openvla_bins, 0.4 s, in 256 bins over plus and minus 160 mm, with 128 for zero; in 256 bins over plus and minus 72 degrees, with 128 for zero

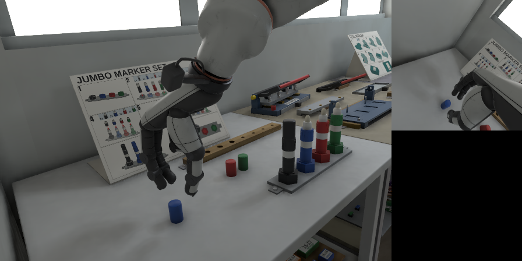R -33 91 482, 11 94 32, -76 -13 64, 41, tips 21 35 176, 34 98 178, 9 98 178, -14 57 94, -30 55 84. Base. Camera 1167, -10 -94 -32

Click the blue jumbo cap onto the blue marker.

123 134 128 128 127 127 76 128 128 128 128 128 128 128 128 128 128 128 128 128 128 128 128 128 128
